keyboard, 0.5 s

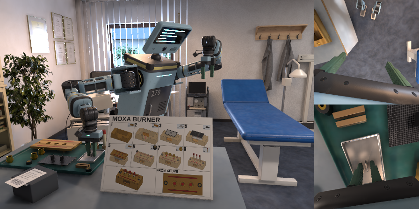R -338 489 1090, -1 100 1, -99 -1 17, 20. L 313 138 1443, 0 100 0, 62 0 79, 110. Base. Camera 512, 0 21 98, 100 1 0

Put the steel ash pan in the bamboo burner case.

R> d2 r10 s1 x20
